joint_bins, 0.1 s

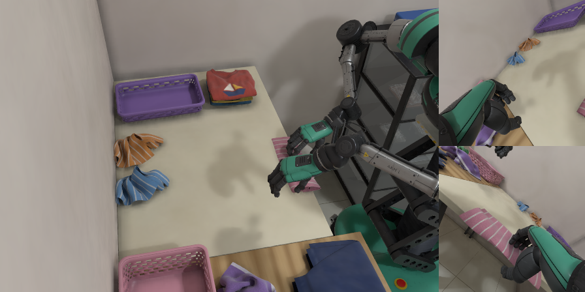R joints 53 62 -81 132 -6 -62 83, 455 -135 766, 32 4 -95, 93 14 33, 50, tips 15 14 124, 21 79 125, 4 79 125, -12 80 122, -28 82 109. L joints 103 48 -93 102 64 -55 43, 603 109 926, 9 -4 -100, -93 35 -9, 36, tips 15 -22 124, 21 -72 125, 4 -72 125, -13 -73 122, -28 -75 109. Torso joints 198. Base. Camera 926 780 1772, -15 -70 -69, -98 20 0

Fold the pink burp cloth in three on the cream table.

122 127 127 126 108 128 137 132 128 128 128 128 128 128 128 128 128 128 128 128 128 128 128 128 128 128 128 128 128 128 94 128 128 128 128 128 128 128 128 128 128 128 128 128 128 128 128 128 128 128
